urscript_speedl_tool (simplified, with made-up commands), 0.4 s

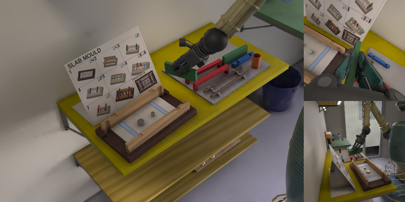R 38 994 1263, -56 75 35, 53 0 85, 14. Base. Camera 1141, -5 68 73, 100 7 0

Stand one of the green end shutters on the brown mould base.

speedl(in_tool([-0.012, -0.155, 0.001, -0.33, 0.00, 0.37]), a=5)
rq_move(254)
set_base([0.000, 0.000, 0.000])
